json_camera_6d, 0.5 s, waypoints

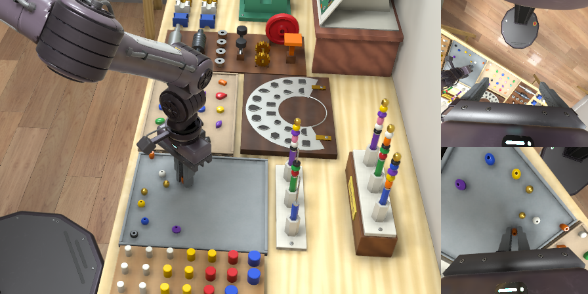R -73 64 1246, -2 72 69, -71 -50 50, 11. L -288 -400 1146, -2 72 69, -42 -63 65, 110. Base. Camera 922, 2 -72 -69
{"right": {"position": [-0.073, 0.064, 1.246], "rotation": [-0.708, 0.477, -0.521, -0.706, -0.502, 0.500], "gripper": 0.011}, "left": {"position": [-0.288, -0.400, 1.146], "rotation": [-0.905, 0.279, -0.321, -0.425, -0.634, 0.646], "gripper": 0.110}, "base": [0.000, 0.000, 0.000]}

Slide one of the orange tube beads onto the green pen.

{"right": {"position": [-0.041, 0.020, 1.192], "rotation": [-0.709, 0.477, -0.519, -0.705, -0.502, 0.501], "gripper": 0.008}, "left": {"position": [-0.288, -0.400, 1.146], "rotation": [-0.905, 0.279, -0.321, -0.425, -0.634, 0.646], "gripper": 0.110}, "base": [0.000, 0.000, 0.000]}
